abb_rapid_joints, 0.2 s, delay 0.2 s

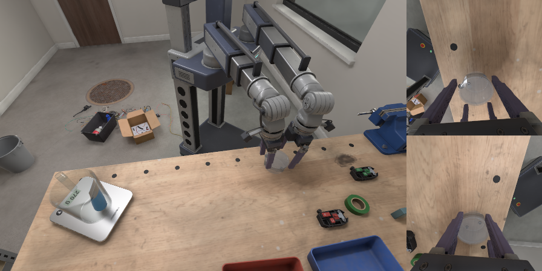R joints 37 55 55 5 -89 -83, 472 -465 936, 6 6 -100, -71 70 0, 50. L joints -49 171 175 5 -90 -86, 526 -407 936, -6 -6 -100, 71 -71 0, 80. Torso joints 684. Camera 560 -920 1519, -43 52 -74, 79 61 -3
T_ROB_R: MoveAbsJ [37.3,55.3,55.3,5.1,-89.2,-82.6], vmax, fine, tool0;
T_ROB_R: g_MoveTo 50.1;
T_ROB_L: MoveAbsJ [-48.8,170.6,175.2,5.2,-89.6,-86.2], vmax, fine, tool0;
T_ROB_L: g_MoveTo 79.9;
Set_torso [684.0];

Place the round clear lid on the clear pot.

T_ROB_R: MoveAbsJ [38.1,55.1,55.1,5.7,-89.2,-83.4], vmax, fine, tool0;
T_ROB_L: MoveAbsJ [-48.6,170.7,175.3,5.7,-89.7,-86.4], vmax, fine, tool0;
